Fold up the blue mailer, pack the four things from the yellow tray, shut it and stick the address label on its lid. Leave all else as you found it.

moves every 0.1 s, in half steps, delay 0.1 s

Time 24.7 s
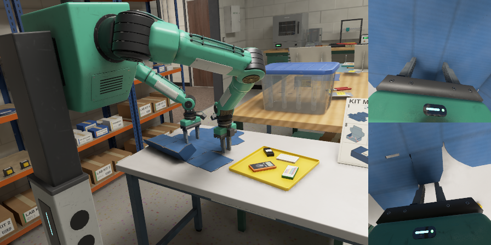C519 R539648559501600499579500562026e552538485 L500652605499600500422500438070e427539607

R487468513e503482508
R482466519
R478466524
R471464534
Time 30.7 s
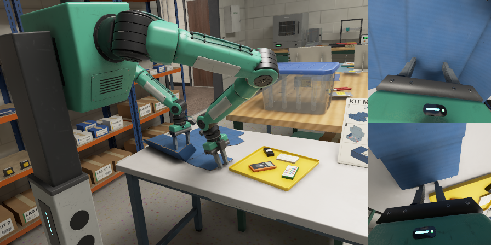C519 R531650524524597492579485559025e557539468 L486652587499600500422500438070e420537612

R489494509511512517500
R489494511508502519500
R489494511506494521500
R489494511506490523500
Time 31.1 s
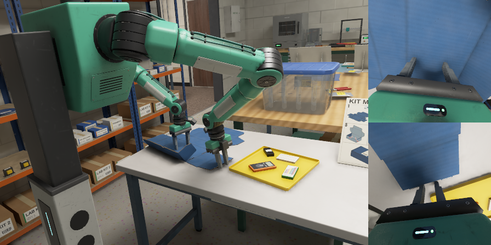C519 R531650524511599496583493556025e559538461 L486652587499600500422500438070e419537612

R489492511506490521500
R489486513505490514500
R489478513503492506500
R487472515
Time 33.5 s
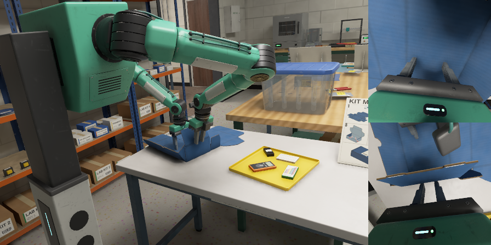C519 R506634555484597520578500562026e557536472 L486652587499600500422500438069e420537612

R527480466491500491500 L500512498
R547456440485500487500 L498490498
R550444434479500484500 L500462498
R538422449477500482500e516434495 L500424500
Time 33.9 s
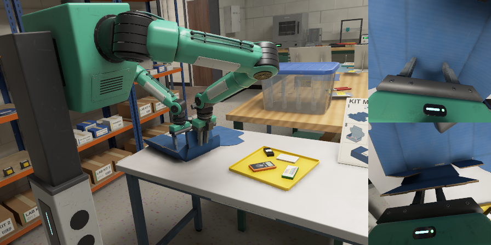C519 R513631547490599512578500562026e559534470 L486650587499600500422500438070e419536613

R521408466479500482500e511430511 L496406500
R507434483487500489500 L494434500
R501474492492500495500
hold
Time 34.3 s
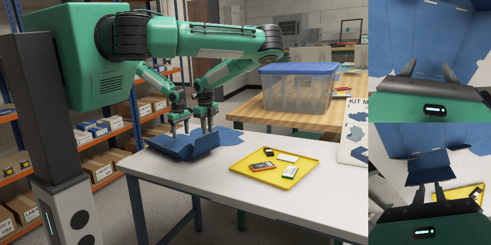C519 R517616541500600500578500562026e562521469 L486636587500600501422501438070e416526617

R500500500
hold
hold
R494498498
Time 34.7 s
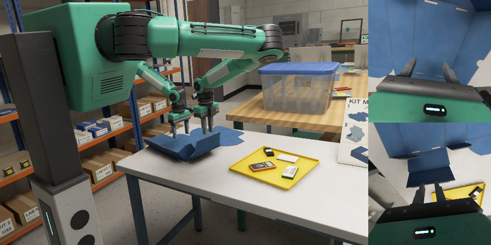C519 R518616541500600499578500562026e561521470 L486636587500600500422500438070e416526617

L496500500
L496500500
hold
hold
R495498542502500500540 L480464498500500498460
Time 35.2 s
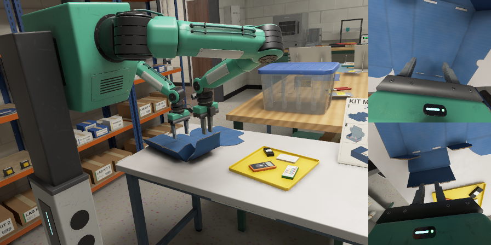C519 R517616541500600499578500562026e561521470 L486636587500600500422500438070e416526617

R493498584502500500540 L456438496498500494460e458452529
R491496604500500498532 L426456498499500490460
R491496604 L398492498499500490460
R492496602 L388510495499500488475
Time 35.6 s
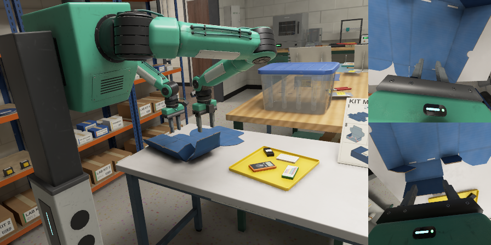C519 R516616555500600500578500562070e558522481 L477628586504600500422503438025e408519622

R492498602502502500500e457510579 L388514493499500488500e386522523
R494502600 L386514491501500488500e372534516
R494510594 L386514493501500488500
R496542568 L388514493499500488500
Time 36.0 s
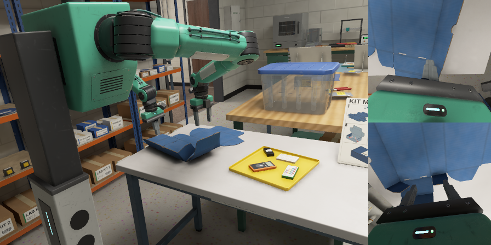C519 R515616578500600499579500562070e549525498 L454630585513599500423510438000e383523628

R499574536 L398518494499500488500e371528487
R501594512 L428542496501500492500e407542482
R502600500 L464566503
R504604496e459564513 L498576520
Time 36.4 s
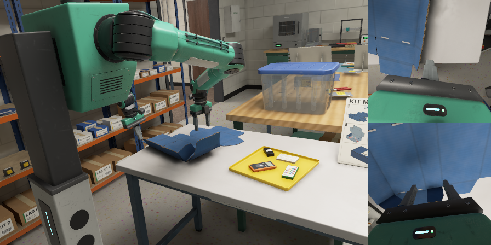C519 R514632588500600499579501561070e537538508 L432638585522598500424517438000e357531625

R504598496e457556514 L520566530
R500570496 L516540521500500498500
R500536496
R500516496
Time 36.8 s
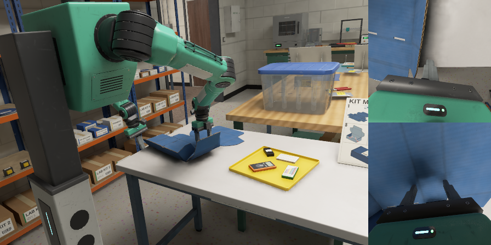C519 R514650588499600499579501561070e531546509 L434649590522598499424517438000e361535624

R498516494 L500494498
L507488517
L515480535
L526470544
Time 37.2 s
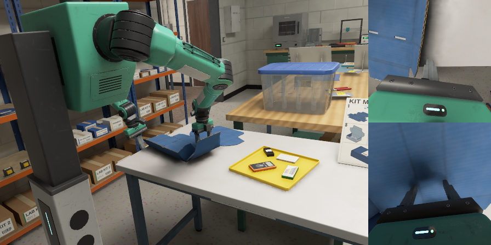C519 R514651588499600500579500561069e530548510 L434648591523597500424518438000e360534625

R498516494 L539464539
L556460523
R498516494502500498500 L568460502
L568470482e562490505
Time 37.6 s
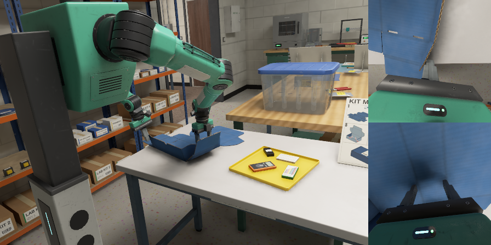C519 R514651588500600500579501561069e530548510 L444641599522597500424517438000e367528627

L561480465
L548490456
L534498453
L520508449
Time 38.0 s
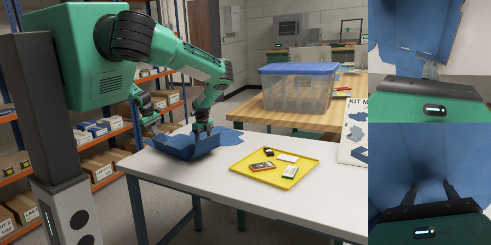C519 R514651588499600500579500561070e530548510 L455637593522598500424517438000e376528627

L512514447
L500518450
L493514463
L496482496
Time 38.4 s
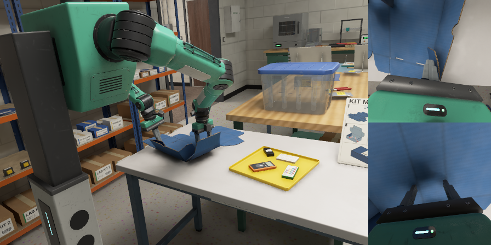C519 R514651588499600500579500561070e530548510 L457640583522597500424517438000e381534625

L506444529
L502416548e478428518
L494412550
L493442532
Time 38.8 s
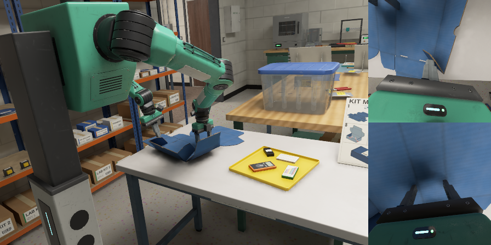C519 R514651588499600500579500561070e530548510 L457628588523597500424518438000e376523628

L497480510
hold
hold
hold
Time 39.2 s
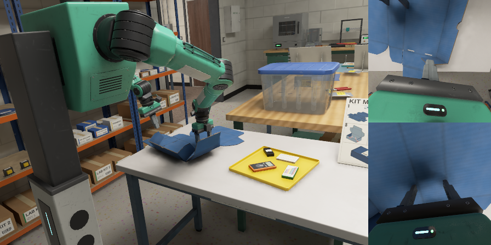C519 R514651588499600500579500561070e530548510 L456623591523597500424517438000e374521628

L500498498
L504498498
hold
hold
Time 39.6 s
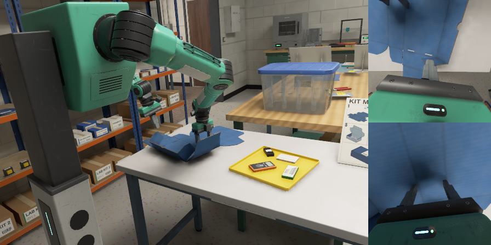C519 R514651588499600500579500561070e530548510 L457623591522597500424517438000e374521628

hold
L515504541505504510526
L529510583508508519500
L538510601510510521500
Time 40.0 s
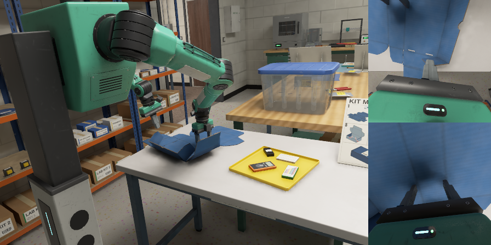C519 R514651588500600500579500561069e530548510 L458624594520598501423516439000e377520629

L538508599510510521500
L536508599512510523500e567490491
L536508599512512523500e571494488
L536508599512512521500e572508484
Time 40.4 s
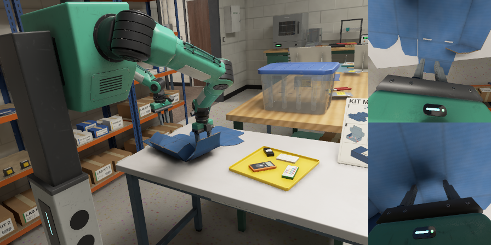C519 R514651588499600500579500561069e530548510 L466626616504600507416507446026e389517628

L532516595512510521500e568522480
L526544574509508517500e566542473
L516576547507504511500e561562469
L506598521
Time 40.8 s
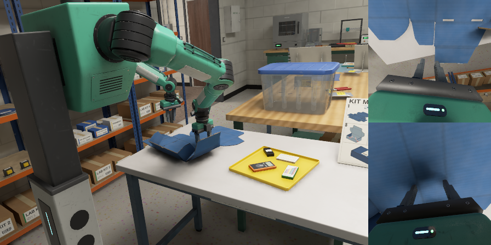C519 R514651588499600500579500561069e530547510 L473634637489598515412497453026e407524622

L502602504502502502500
L498574500500502504500
L498542496498500506500
L505516490
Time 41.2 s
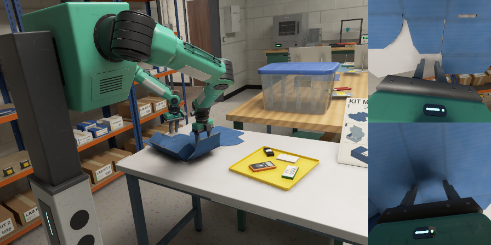C519 R514651588499600500579500561069e530547509 L474650639486598516411495454026e411536617

L511506483
L516506475
L516506473
L512506479
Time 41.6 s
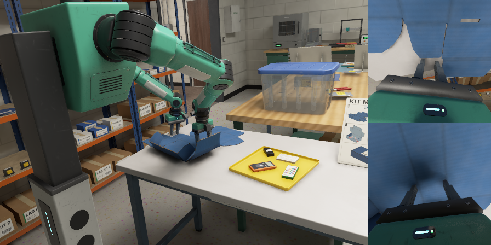C519 R514651588499600500579500561069e530548510 L475652638484598516412494453026e414538615

R498516496
hold
hold
L507504485503504488500e493492507
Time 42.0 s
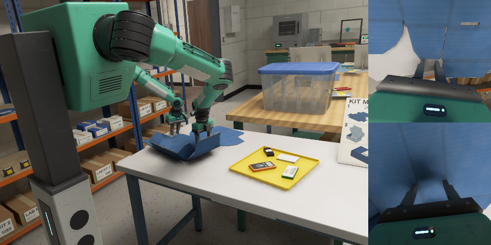C519 R514651588500600500579500561069e530548510 L475652638484597517412494453025e415538615

L505502486508504477500
L503498486510502471500e458490523
L503496488510500473500e450504518
L503498486505492482500e471512508
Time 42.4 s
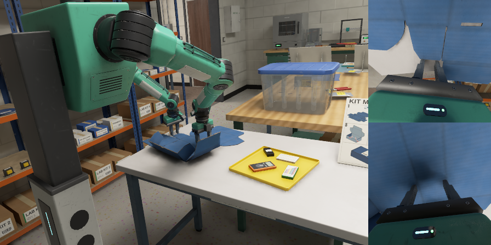C519 R514651588500600500579500561069e530547509 L475651637501597526413513453026e407535619

L503500484501482492500
L505502484498476498500
L505502484496476498500
L505500486490480495500
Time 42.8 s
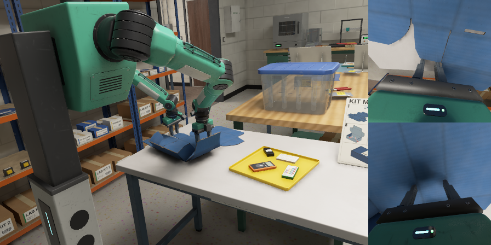C519 R514651588499600500579500561069e530548510 L475651637499596527421516440026e406536619

L503500486484484495500
L503498486482488495500
L505498488482490495500
L505498488480496496500
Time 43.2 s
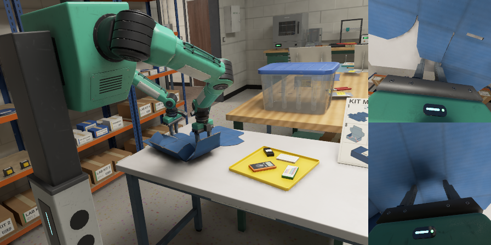C519 R514651588500600500579500561069e530547510 L475651637500599517428512431026e403538619

L507496487478506498500
L507496487478510500500
L507496489480512500500
L507490489486510501500
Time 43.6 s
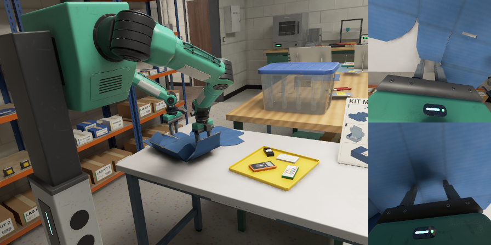C519 R514651588500600500579500562069e530547510 L475651636500600504425503434026e402539619

L509482487494508500500
L511474485
L512470481
L516468477e506480504
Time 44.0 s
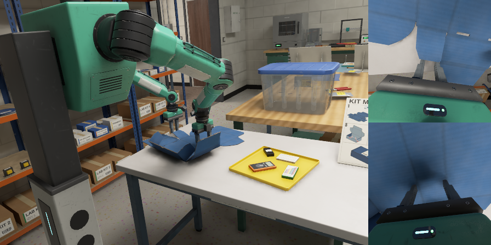C519 R514651588500600500579500562069e530547510 L476646635499600501422500438026e402538620

L520466472e512480505
L527466462e514482501
L532472456e518488497
L538480449494500496500e521498494
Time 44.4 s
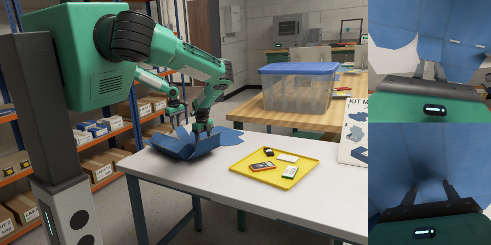C519 R514651588500600500579500562069e530548510 L480639630500600501422500438026e403533621

L543492443491500493500e519510490
L538506449489500491500e519518488
L534518453487500491500
L529528460489500491500
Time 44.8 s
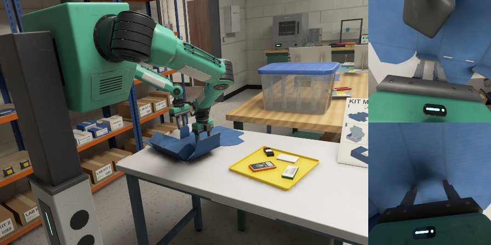C519 R514651588499600500579500562069e530548510 L489639619505600494422500438026e407534620

L527532466489500491500
L520534474493500493500
L516534479496500496500
L509530485498500498500
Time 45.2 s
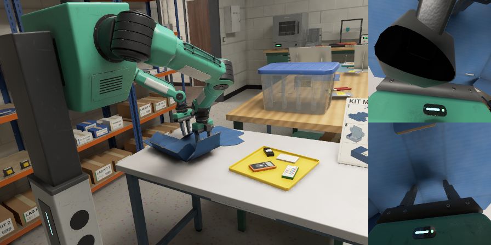C519 R514651588499600500579500562069e530548510 L494647612510599487422500438026e410542615

L507518491
L496476504502500502500
L487434515506500504500e488450525
L484424521508500505500
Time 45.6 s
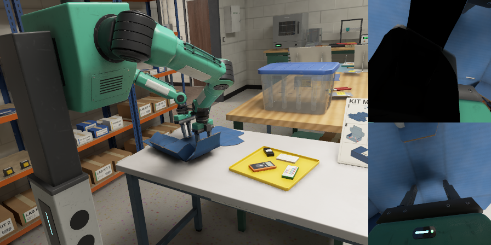C519 R514651588499600500579500562069e530548510 L494645612509599488422500438026e410543615

L484436519507500507500
L485444517507500507500
L487446517507500507500
L491468509
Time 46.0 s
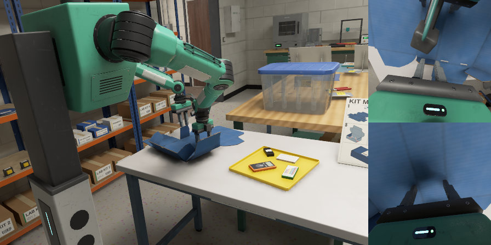C519 R514651588499600500579500562069e530548510 L491631616505600494422500438026e407532620

hold
hold
hold
L500498500
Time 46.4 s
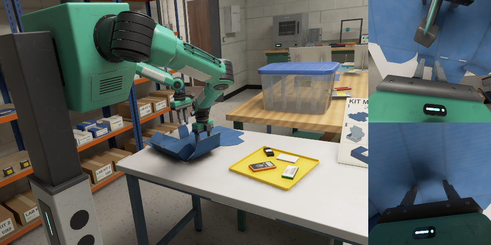C519 R514651588499600500579500562069e530548510 L490629617504600494422500438026e406529621

hold
R493500491 L479498508498500498500
R481472486 L444500521496500498500e448492518
R460458479 L413500533496500496500e424490524
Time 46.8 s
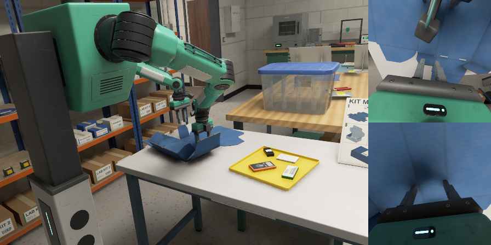C519 R513649587500600500579500561070e532546509 L485629620505600493422499438026e400528623

R430466468 L403496532494500496500e410488523
R413494459 L403498530494500496500e412496517
R415516459 L407500532494500496500e413498511
R440524471 L411502535494500496500e415500505
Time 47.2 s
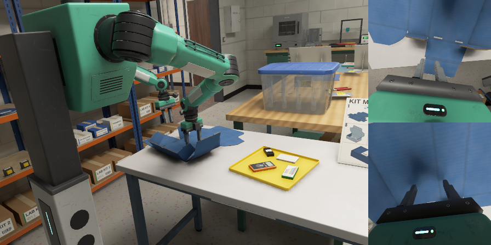C519 R497647580501600501579499561070e534544508 L465628627509599489422500438026e380526627

R471524486 L409502535494500496500e419494503
R495520494500498502500 L409502533494500496500
R500520496 L409506533494500498500
R502514496 L426528526496500498500
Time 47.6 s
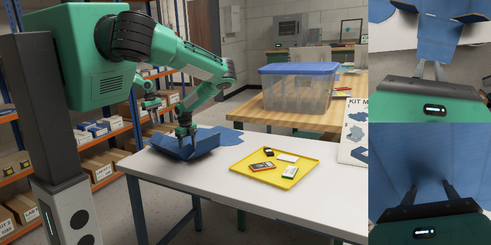C519 R493651578500600501579500562070e532547508 L448629634512598485422500438026e366524628

R500514496 L455564516498500498500
L479588506498500498500
L496594502e535554491
L502586496496500498500e539552489
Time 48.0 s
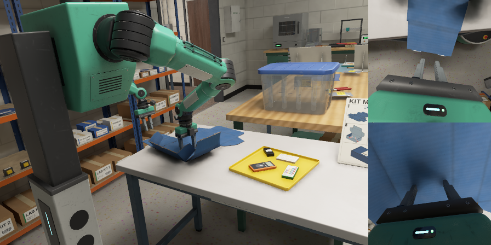C519 R493651578499600500578500562070e532547508 L439646637513598483422500438026e362534625

L505570492493500493500
L507546489493500493500
L511520485496500496500
L513498485
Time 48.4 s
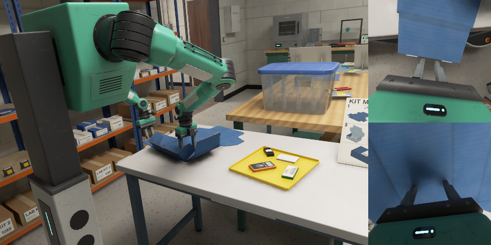C519 R493651578500600500578500562070e532547508 L440657636517596478422500438026e366541623

L511482487502500502500
L507466489507500507500
L509450487515500511500
L514440481521500516500
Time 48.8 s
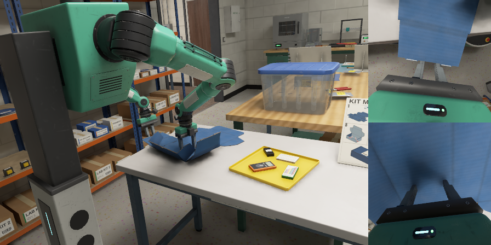C519 R493651578500600500578500562070e532547508 L441652634514597482422500438026e366539624

L520440476524500520500e535444517
L518454477519500516500
L513476485509500507500
hold
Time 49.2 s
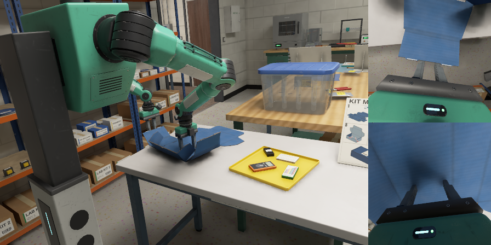C519 R493651578499600500578500562070e532548508 L444642631502600497422500438026e370528627

hold
hold
hold
L518484477502500502500
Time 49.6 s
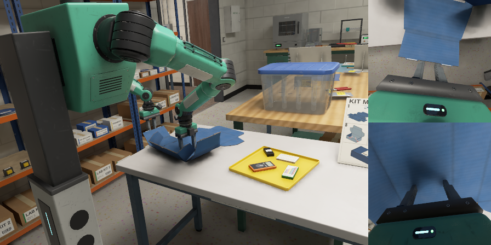C519 R493651578500600500578500562070e532547508 L444641631502600498422500438026e371528627

L532468458504500504500
L545472443500500500500
L545494443492500495500
L520536472491500493500
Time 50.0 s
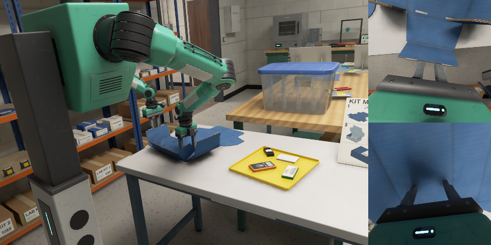C519 R493651578499600500578500562070e532547508 L451637623502600498422500438026e374526628

L496572502493500493500e513542489
L491574507500500500500
L498554502508500505500
L505530492509500507500
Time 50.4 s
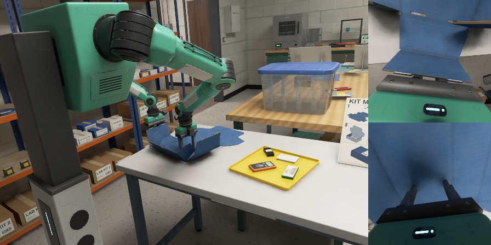C519 R493651578500600500578500562070e532547508 L451650622503600495422500438026e378533626

L509510487509500507500
L509494489
L504486494
L502480496
